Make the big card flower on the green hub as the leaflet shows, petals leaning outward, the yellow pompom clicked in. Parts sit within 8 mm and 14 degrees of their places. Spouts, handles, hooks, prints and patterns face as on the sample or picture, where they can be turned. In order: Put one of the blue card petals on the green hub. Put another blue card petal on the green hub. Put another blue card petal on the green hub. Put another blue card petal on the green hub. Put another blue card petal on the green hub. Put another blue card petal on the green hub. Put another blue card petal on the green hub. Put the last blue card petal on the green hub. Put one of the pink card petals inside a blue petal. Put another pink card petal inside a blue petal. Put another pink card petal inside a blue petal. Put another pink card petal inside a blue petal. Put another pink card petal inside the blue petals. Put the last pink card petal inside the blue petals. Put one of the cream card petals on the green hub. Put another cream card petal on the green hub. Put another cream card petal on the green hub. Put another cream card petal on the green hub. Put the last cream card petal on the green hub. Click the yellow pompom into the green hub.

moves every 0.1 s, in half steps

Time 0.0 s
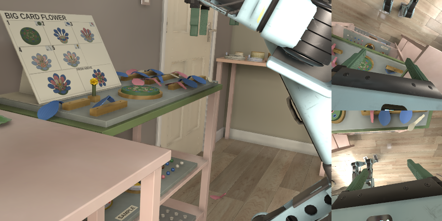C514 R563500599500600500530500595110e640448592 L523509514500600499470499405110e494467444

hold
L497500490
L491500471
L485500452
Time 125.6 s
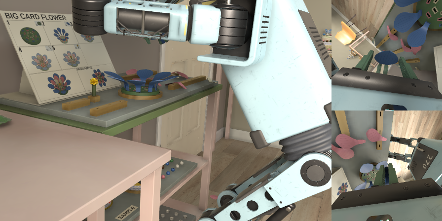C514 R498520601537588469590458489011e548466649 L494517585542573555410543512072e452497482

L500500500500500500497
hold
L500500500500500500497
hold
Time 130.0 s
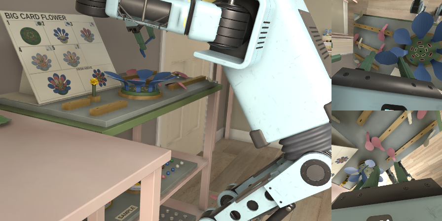C514 R495506619508599494581497559040e559462654 L484522584534586539463550421062e453486487

R507504515507474511500 L488508499481470490500e503488508
R505502513505478509500 L488506499483470490500e503486506
R503500510505482507500 L488504499483470490500e504486504
R505502511505484507500 L488506499483468490500e505484511
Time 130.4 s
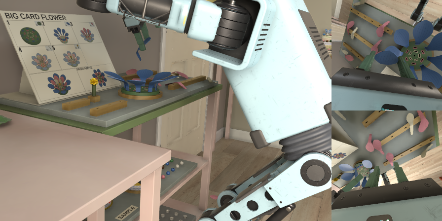C514 R496506621503600499572499570040e562463656 L482524584532588535484541410062e454483489

R503502508503486506500 L488506501481468492500
R501498506504488504500 L490504501483470492500
R502500504 L490506499483468492500
L488508499483468492500
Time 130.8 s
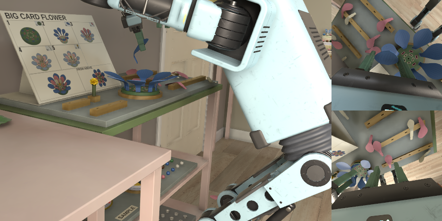C514 R496506622500600501565499576040e564464657 L479525584529591530509528405062e455480491

L488506499485468492500
L488506499484468494500
L490506499482468494500
L490506501482468494500
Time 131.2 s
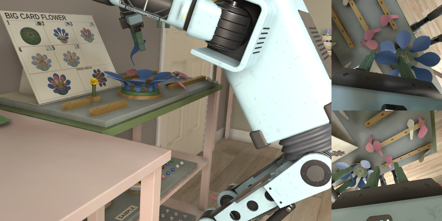C514 R496506622500600501565499576040e564464657 L476527584527593524536513408062e456478493

L490506499484466494500
L490506499484466494500
L488506499484468496500e509480511
L488506499484468496500
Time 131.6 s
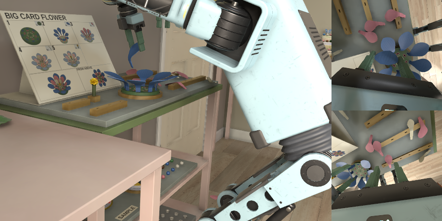C514 R496506622500600501565499576040e564464657 L474528584524595519559501419062e458475495

L490506499486466497500
L490508499486466497500
L490506501486466497500
L490506501484466498500
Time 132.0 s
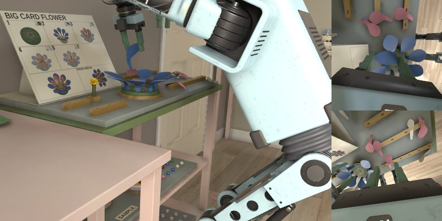C514 R496506622500600501565499576040e564464657 L472529584522596516576493435062e459473498

L490508499484466498500
L490508499486466499500
L490508499486466499500
L490506499486466501500
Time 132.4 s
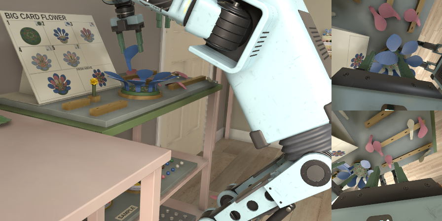C514 R496506622500600501565499576040e564464657 L470531583520598509591485462062e461471501

L490508499488466501500
L490508499488466501500e509488511
L490508499488466501500e511486515
L490508499488466501500
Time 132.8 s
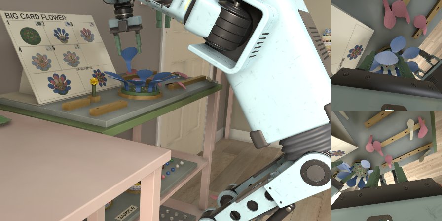C514 R496506622500600501565499576040e564464657 L468533583517598505598484485062e463469504

L490510499488464503500
L490510499488464503500
L492510499488466503500
L494512499488466503500
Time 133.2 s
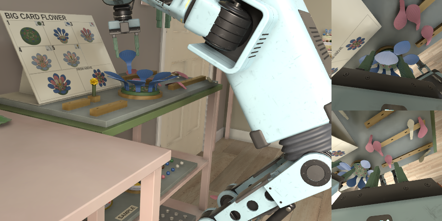C514 R496506622500600501565499576040e564464657 L465535583514599499598486517062e464468507

L492512499488464503500
L492512499489466505500
L494514499489468505500
L496512500489468505500
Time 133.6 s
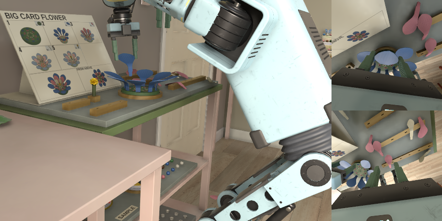C514 R496506622500600501565499576040e564464657 L464538583511599494590492542062e466467510

L496512500491470505500
L496510498493474505500
L498510498494478503500e509494513
L500510500494480503500
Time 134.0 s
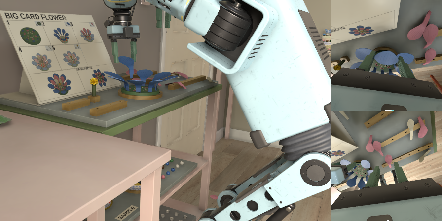C514 R496506622500600501565499576040e564464657 L463540582509599490581498559062e468467513

L498514500496484504500
L500516500498490502500
L500518500
L500518500
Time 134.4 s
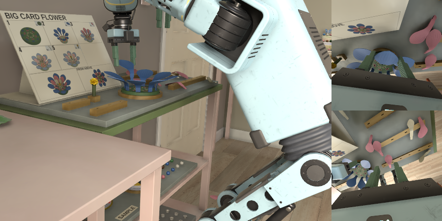C514 R496506622500600501565499576040e564464657 L463543582509599489577500564062e468467514

L500512500
L500506500
hold
hold
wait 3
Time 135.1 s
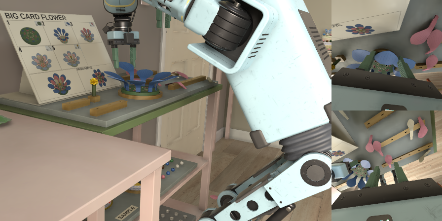C514 R496506622500600501565499576040e564464657 L463545582509599489577500564062e468468515

L498504500
L498506498
L500508498
L500508500
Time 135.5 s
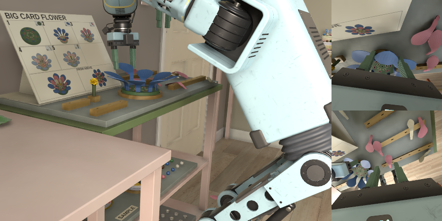C514 R496506622500600501565499576040e564464657 L463546582509599490577500564062e468469514

L500508500
L500508500
L500510500
L500510500498500500500
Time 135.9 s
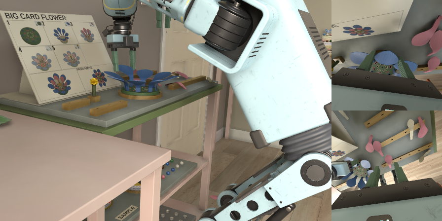C514 R496506622500600501565499576040e564464657 L463548582509599489577500564062e467470515

L500512502498500498500
L500512502
L500514500
L500514498
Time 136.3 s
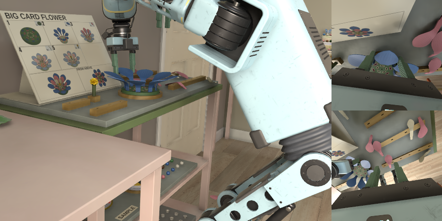C514 R496506622500600501565499576040e564464657 L463550582510599489577500564063e467471516

L500510498
L500508500498500500500
hold
L500502500500500500497
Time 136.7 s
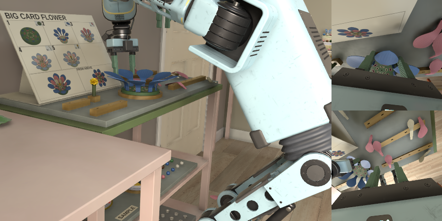C514 R496506623500600501565499576040e564464657 L463552582510599488577500564062e467472516

L500500498
L500498498500500500497
L500498498500500500497
hold
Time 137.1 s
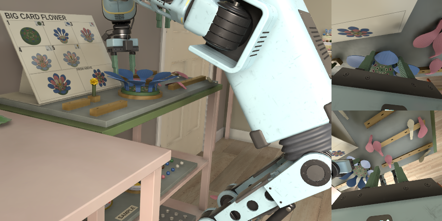C514 R496506623500600501565499576040e564464657 L463552582510599488577500564062e467472516

hold
hold
L500500500498500500497
L500500500498500500497
L500500500500500500500
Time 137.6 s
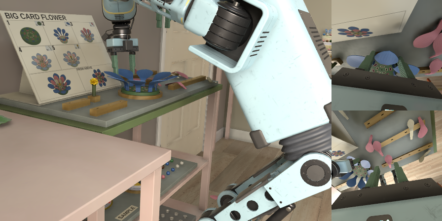C514 R496506622500600501565499576040e564464657 L463552582510599488577500564062e467472516

hold
R498504498500498500497 L500500500500500500509
R496518496496496496500
R495536493493494491500 L500498500
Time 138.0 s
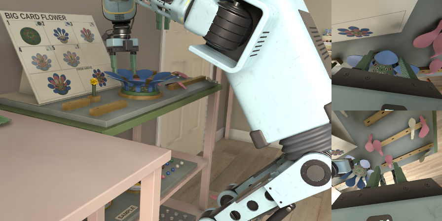C514 R496508622501600500564499577037e563465657 L463552582510599488577500564071e467472516

R491554491489490487497 L496488504
R489568489488488483500 L491476507
R486580484484486480497e458542496 L487462511
R486584484482484480500e458544494 L481450504502500502500
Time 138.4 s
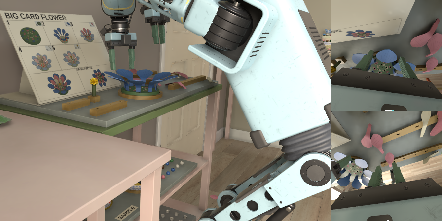C514 R493525619516598490556500583031e556472657 L461545584510599488577500564071e468471517

R487580485484486482497e459546492 L476446477
R489576487486488484500e463548492 L469446447504500502500
R489570489487490487500e471544493 L468456420506500503500
R491560491489492491500e475538491 L469464406506500505500e473476395
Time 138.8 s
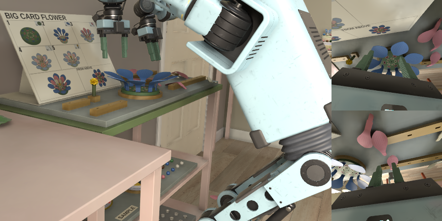C514 R490541617528594481549503587028e547482655 L454535571507599492577500564071e466463504

R495552493491494493500e481532494 L472474399504500504500e469498386
R495542493495496493500 L474478399504500502500e475506387
R496532496496498496500 L474482397504500502500e481514388
R498526498496498498500 L474484397502500504500e489518390
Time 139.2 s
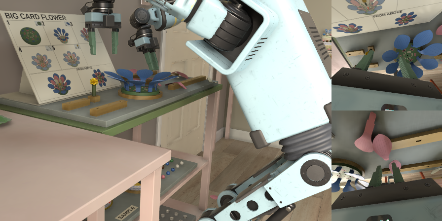C514 R490549615533592478546505589028e544488653 L448530549505600495577500564071e460464479

L478488401502500502500e498518397
R500504500 L479488407502500502500e502528402
L480490416502500502500e505530414
L482492424502500502500
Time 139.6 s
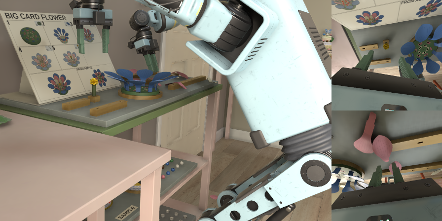C514 R489550615533592477546505589028e543490653 L444527529503600497577500564071e460470457

L484492436502500502500
L488494444e509526447
L491494455502498502500e509526455
L492494465
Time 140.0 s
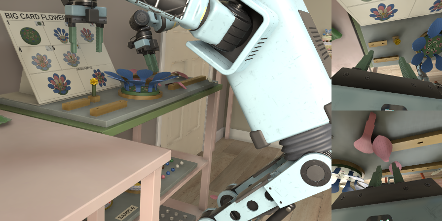C514 R489550615533592477546505589028e543490653 L441526518501600499576500565071e462474445

L494494481
L499498494
hold
hold
hold
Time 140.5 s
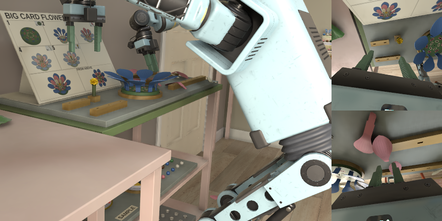C514 R490550615533592477546505589028e543489653 L441525516501600499576500565071e463475443

R504512496
R511526493
R513532493
R511528493
